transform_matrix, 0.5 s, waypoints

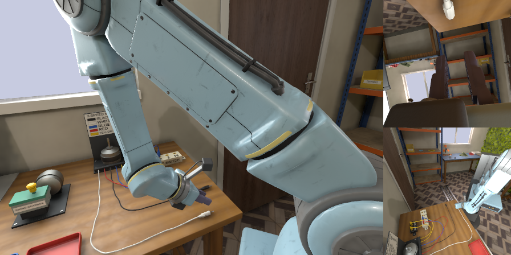R 288 -176 70, -54 -54 -65, 71 -70 0, 21. Base. Camera 166 226 431, 34 -87 -35, -93 -36 -3
matrix: 0.457 0.710 -0.535 0.288 0.456 -0.704 -0.544 -0.176 -0.763 0.004 -0.646 0.070; gripper: 0.021
base: 0.000 0.000 0.000

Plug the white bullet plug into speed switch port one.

matrix: 0.452 0.710 -0.540 0.284 0.457 -0.705 -0.543 -0.173 -0.766 -0.001 -0.643 0.058
